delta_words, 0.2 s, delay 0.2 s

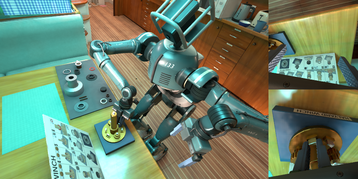R -25 712 472, -21 94 -28, 80 0 -60, 15. L 209 519 250, -34 94 -1, 6 1 -100, 110. Base. Camera 772, 6 68 73, 100 -9 0

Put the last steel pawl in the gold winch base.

R left 1 away 1 tipaway 0 open 14 L right 0 B500500500
